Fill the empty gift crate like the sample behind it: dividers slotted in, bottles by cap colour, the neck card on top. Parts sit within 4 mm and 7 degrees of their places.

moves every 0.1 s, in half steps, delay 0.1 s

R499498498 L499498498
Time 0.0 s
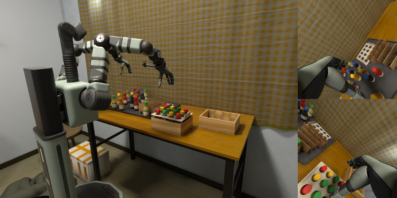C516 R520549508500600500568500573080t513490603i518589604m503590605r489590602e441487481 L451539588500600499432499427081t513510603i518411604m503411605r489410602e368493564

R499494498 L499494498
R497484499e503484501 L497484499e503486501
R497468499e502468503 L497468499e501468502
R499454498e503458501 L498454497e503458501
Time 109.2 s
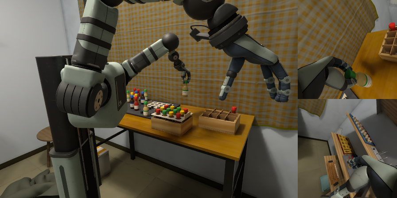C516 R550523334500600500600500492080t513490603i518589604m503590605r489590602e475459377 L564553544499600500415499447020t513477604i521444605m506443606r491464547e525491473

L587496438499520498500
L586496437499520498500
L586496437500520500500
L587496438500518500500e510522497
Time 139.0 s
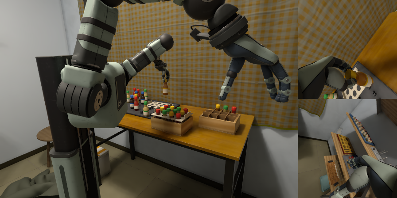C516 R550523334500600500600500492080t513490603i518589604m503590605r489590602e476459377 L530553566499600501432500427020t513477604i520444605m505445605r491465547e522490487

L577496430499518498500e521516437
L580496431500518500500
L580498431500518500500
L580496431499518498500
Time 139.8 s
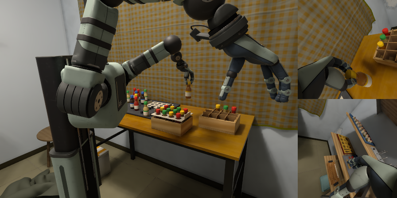C516 R550523334500600500600500492080t513490603i518589604m503590605r489590602e475459377 L567553535499600500415499448020t513477604i520444605m505445605r491465547e527495463

L580498431499518498500
L580496431499518498500
L578496432500518500500
L578496432502518499500
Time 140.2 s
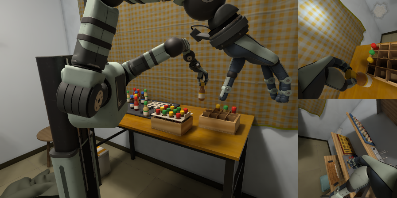C516 R550523334500600500600500492080t513490603i518589604m503590605r489590602e475459377 L585553519499600500408499460020t513477604i520444605m505445605r491465547e527497458

L580496431501518497500
L580496431499518498500
L578496432499518498500e513520523
L576498436499516498500
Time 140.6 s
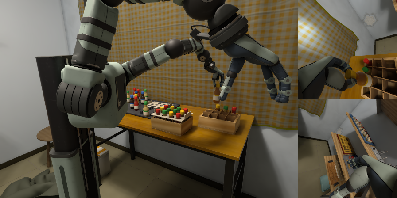C516 R550523334500600500600500492080t513490603i518589604m503590605r489590602e475459377 L604553504499600500404499474020t513477604i520444605m505445605r491465547e529500459

L572502440499516498500
L551510457499512498500
L522524478
L504520491501502497500
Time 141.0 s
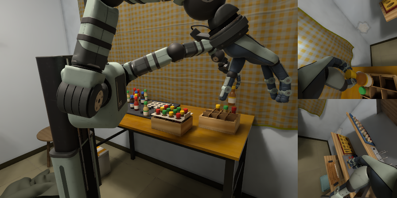C516 R550523334500600500600500492080t513490603i518589604m503590605r489590602e475459377 L617556493499600500401499483020t513477604i520444605m505444605r491465547e531504466

L498506497
hold
hold
hold
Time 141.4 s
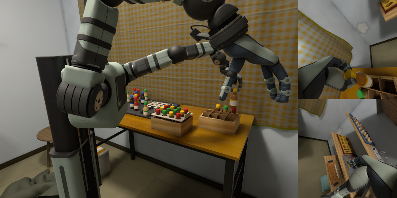C516 R550523334500600500600500492080t513490603i518589604m503590605r489590602e475459377 L618558492500600500401500484020t513477604i520444605m505444605r491465547e531505465

hold
hold
hold
hold
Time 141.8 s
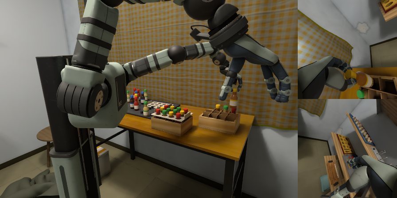C516 R550523334500600500600500492080t513490603i518589604m503590605r489590602e475459377 L618558492500600500401500484020t513477604i520444605m505444605r491465547e531505465

hold
L494498501
hold
hold
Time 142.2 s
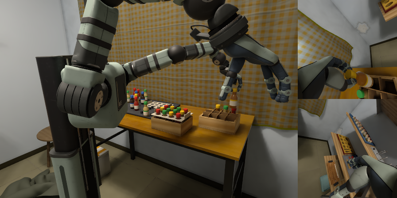C516 R550523334500600500600500492080t513490603i518589604m503590605r489590602e475459377 L617558493500600500401500483020t513477604i520444605m505444605r491465547e531505465

L495516499498500501500
L493534500
L496542500
L496542500
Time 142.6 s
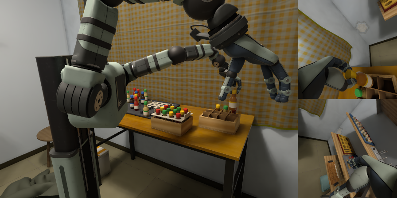C516 R550523334500600500600500492080t513490603i518589604m503590605r489590602e475459377 L617563493500600500401499484020t513477604i520444605m505444605r491465547e532508463

L496540500
L496534500
L497530499
L497526499
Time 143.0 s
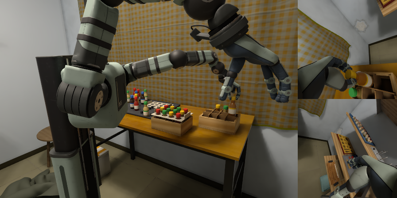C516 R550523334500600500600500492080t513490603i518589604m503590605r489590602e475459377 L617572493500600499401499484020t513477604i520444605m505444605r491465547e533512462

L496514500
hold
L497496499
hold
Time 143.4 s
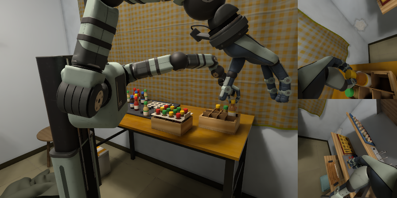C516 R550523334500600500600500492080t513490603i518589604m503590605r489590602e475459377 L617575493500600499401500484020t513477604i520444605m505444605r491465547e533513462

hold
L497516499
L498536497499500498500
L498548497
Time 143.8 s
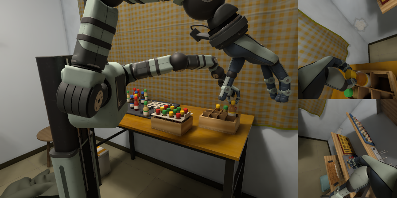C516 R550523334500600500600500492080t513490603i518589604m503590605r489590602e475459377 L617579493500600499401500484020t513477604i520444605m505444605r491465547e533515461

L499550498
L497540499
L497526499t501491498i500505499m500505498r500499500
L497514499t500497500i500502500m500502500r500499500
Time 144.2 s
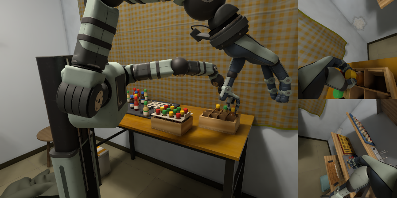C516 R550523334500600500600500492080t513490603i518589604m503590605r489590602e475459377 L617589492500600499401500484020t513477604i520444605m505444605r491464547e534520461

L497504499t500501500i500499500m500499500r500501500
Lr500501500
L497500499i500499500m500499500
Lt500501500i500499500m500499500
Lt500503500i500497500m500497500
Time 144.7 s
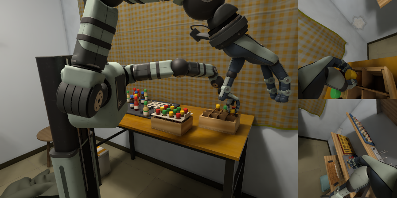C516 R550523334500600500600500492080t513490603i518589604m503590605r489590602e475459377 L617589492500600499401500484024t513479604i520443606m505443605r491465547e534521462

Lt500506500i500495500m500495500r500501502
Lt500504500m500495500r500501505
Lr500501506
hold
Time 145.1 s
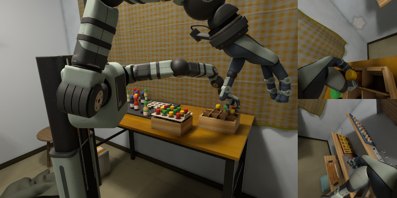C516 R550523334500600500600500492080t513490603i518589604m503590605r489590602e475459377 L617589492500600499401500484033t513484605i520438606m505438605r491466551e534521462

L497488499r500500503e500506500
L497474499r500500502
L493458500
L487444505
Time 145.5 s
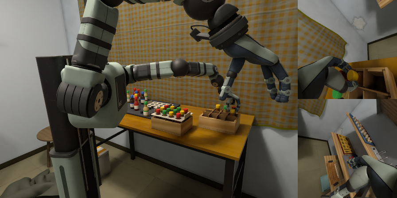C516 R550523334500600500600500492080t513490603i518589604m503590605r489590602e475459377 L617586492500600499401500484034t513484605i520437606m505437605r491466555e534519461

L464446514
L431462528500496500500
L409478538500492500500
L402492542500492500500
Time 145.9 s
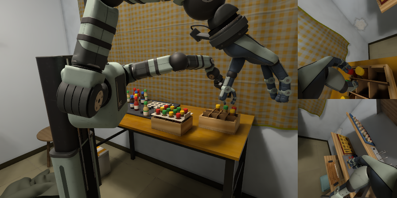C516 R550523334500600500600500492080t513490603i518589604m503590605r489590602e475459377 L607576497501600499402501481034t513484605i520437606m505437605r491466555e531511453

L399500544501492502500e492490477
L399500544501492502500e496494489
L399500544500492500500e498496497
L399500544500492500500
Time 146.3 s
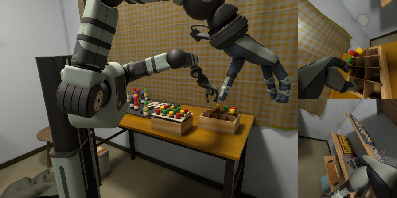C516 R550523334500600500600500492080t513490603i518589604m503590605r489590602e475459377 L585576507501600499403501475034t513484605i520437606m505437605r491466555e529509450

L399500544501492502500
L400500546499492503500e498464536
L400500543499492503500e493448548
L399500542501492502500e490448554
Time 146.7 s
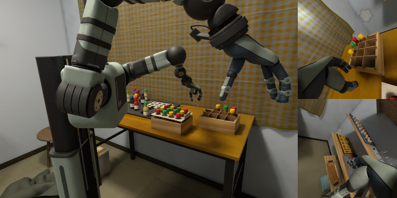C516 R550523334500600501600500492080t513490603i518589604m503590605r489590602e475459377 L563576517501600499405501469034t513484605i520437606m505437605r491466555e528501457

L399500544501492502500e485448566
L400500543501492502500e479450579
L400500543500492500500e477456585
L400500543500492500500e464454594
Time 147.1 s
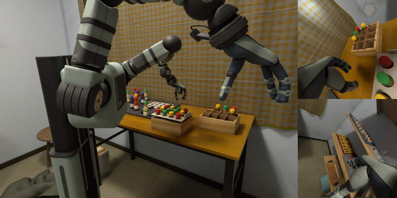C516 R550523334500600501600500492080t513490603i518589604m503590605r489590602e475459377 L541576526501600500407501463034t513484605i520437606m505437605r491466555e524490474

L399500542499494503500e455458595
L399498542499494503500e444462595
L400498543501492502500e434464593
L400500543500492500500e435478588
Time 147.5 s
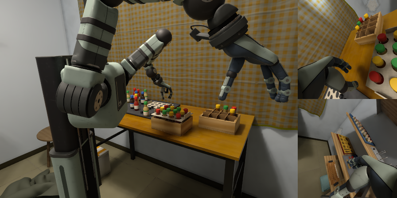C516 R550523334500600500600500492080t513490603i518589604m503590605r489590602e475459377 L519576536501600499409500458034t513484605i520437606m505437605r491466555e511480496

L400500543500492500500e436490581
L402498542501492502500e419484572
L406502540503494501500e420490565
L413508536502494499500
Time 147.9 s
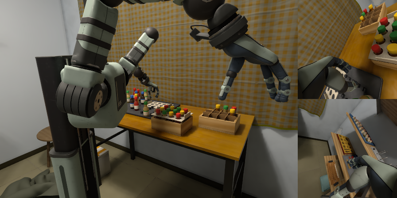C516 R550523334500600500600500492080t513490603i518589604m503590605r489590602e476459376 L498576546501600500412500453034t513484605i520437606m505437605r491466555e494478513

L437518527500494500500
L470528512
L492524502
L499510498
